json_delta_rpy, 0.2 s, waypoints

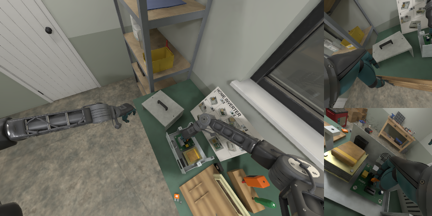R 467 -114 63, 0 1 -100, -56 83 1, 3, tips 15 36 124, 23 55 124, 7 54 124, -10 43 56. L 478 256 231, 0 0 -100, -94 35 0, 26, tips 15 -18 124, 15 -75 126, 7 -43 74, -10 -41 66. Base. Head 11 59. Camera 227 13 825, 51 10 -86, 20 -98 0

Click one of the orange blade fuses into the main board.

{"right": {"position": {"x": -4.4, "y": 1.3, "z": -5.9}, "rotation": {"roll": -0.1, "pitch": 0.1, "yaw": 0.0}, "grip": 0.05, "thumb": {"thumb_x": -0.1, "thumb_y": -2.2, "thumb_z": 0.1}, "index": {"index_x": 0.0, "index_y": 2.2, "index_z": 0.1}, "middle": {"middle_x": -0.1, "middle_y": 2.0, "middle_z": 0.0}, "ring": {"ring_x": 0.0, "ring_y": -0.5, "ring_z": 0.4}}, "left": {"position": {"x": -1.3, "y": 1.2, "z": 0.1}, "rotation": {"roll": -0.1, "pitch": 0.2, "yaw": 0.2}, "grip": 0.28, "thumb": {"thumb_x": 0.0, "thumb_y": -0.1, "thumb_z": 0.0}, "middle": {"middle_x": 0.0, "middle_y": 0.0, "middle_z": 0.1}, "ring": {"ring_x": 0.0, "ring_y": 0.0, "ring_z": 0.1}}, "head": {"pan": 0.1, "tilt": 0.0}}
